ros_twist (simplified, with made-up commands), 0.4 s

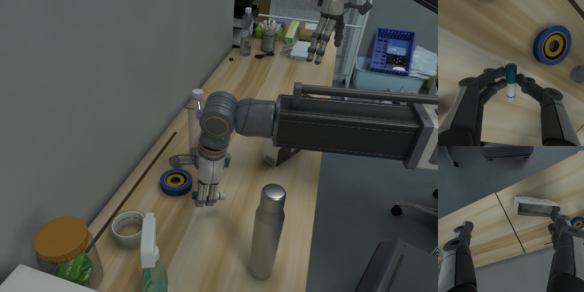R 588 18 304, 0 0 -100, 0 100 0, 126, tips 0 -75 146, 12 74 147, -12 74 147. L 648 449 66, 21 -4 -98, 72 -67 18, 12, tips 0 15 145, 12 -15 146, -12 -14 147. Camera 278 878 628, 48 -64 -60, -78 -62 3

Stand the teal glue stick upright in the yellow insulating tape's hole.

right_twist: {linear: {x: 0.000, y: 0.000, z: 0.000}, angular: {x: 0.00, y: 0.00, z: 0.00}}
right_gripper: {position: 0.126}
right_thumb: {thumb_x: 0.000, thumb_y: 0.000, thumb_z: 0.000}
right_index: {index_x: 0.000, index_y: 0.000, index_z: 0.000}
right_middle: {middle_x: 0.000, middle_y: 0.000, middle_z: 0.000}
left_twist: {linear: {x: 0.097, y: -0.041, z: 0.016}, angular: {x: 0.38, y: -0.87, z: -0.52}}
left_gripper: {position: 0.001}
left_thumb: {thumb_x: 0.000, thumb_y: 0.000, thumb_z: 0.000}
left_index: {index_x: 0.000, index_y: 0.000, index_z: 0.000}
left_middle: {middle_x: 0.000, middle_y: 0.000, middle_z: 0.000}
